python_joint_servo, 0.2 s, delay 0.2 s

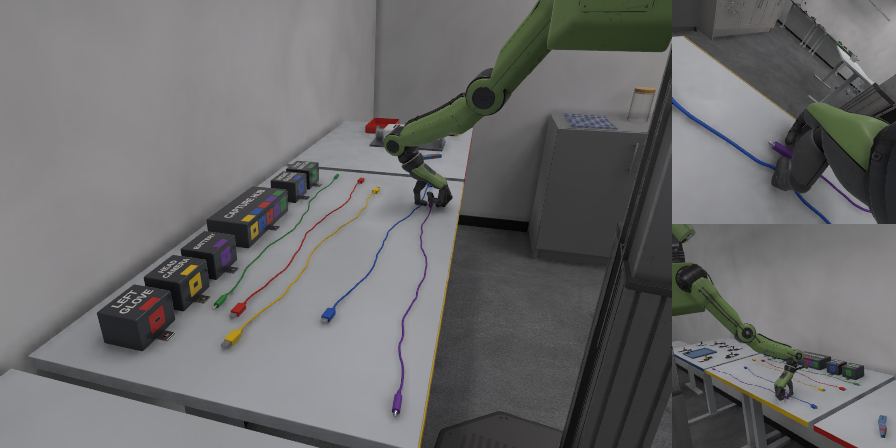R joints 28 12 34 -98 161, 384 -323 -5, 0 2 -100, -98 -17 -1, 12, tips 17 28 106, 17 66 107, 6 43 74, -10 40 66. Torso joints 932. Base. Camera 83 935 517, 40 -82 -41, -90 -43 -1
arm.servo_j([0.487, 0.211, 0.593, -1.707, 2.801])
arm.gripper.move(0.012)
arm.move_thumb(0.017, 0.028, 0.106)
arm.move_index(0.017, 0.066, 0.107)
arm.move_middle(0.006, 0.043, 0.074)
arm.move_ring(-0.010, 0.040, 0.066)
torso.move(0.932)
base.move(0.000, 0.000, 0.000)

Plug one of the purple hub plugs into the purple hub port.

arm.servo_j([0.487, 0.211, 0.591, -1.705, 2.799])
arm.gripper.move(0.004)
arm.move_thumb(0.017, 0.032, 0.106)
arm.move_index(0.018, 0.059, 0.108)
arm.move_middle(0.006, 0.044, 0.075)
